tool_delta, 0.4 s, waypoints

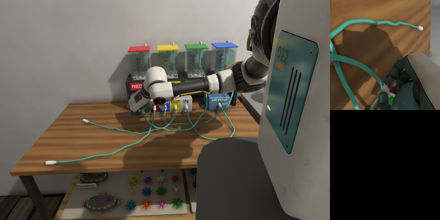R -113 435 781, 11 78 62, -95 26 -15, 2, tips 18 33 107, 18 56 108, 7 45 63, -10 44 56, -22 42 50. Base. Camera 466, -2 48 88, 100 4 0

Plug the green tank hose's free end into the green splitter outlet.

R492499508502497505498t499506496i502490494m500500500r500500500l500500500
